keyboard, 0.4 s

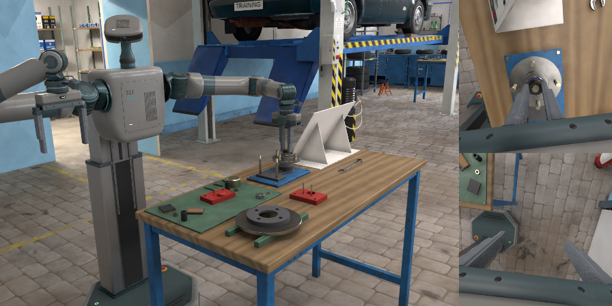R -531 324 1333, 0 100 0, -67 0 -75, 128. L 242 513 1900, 0 100 0, 76 0 -65, 26. Base. Camera 621, -1 27 96, 100 3 0

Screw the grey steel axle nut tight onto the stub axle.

L> e49 x9
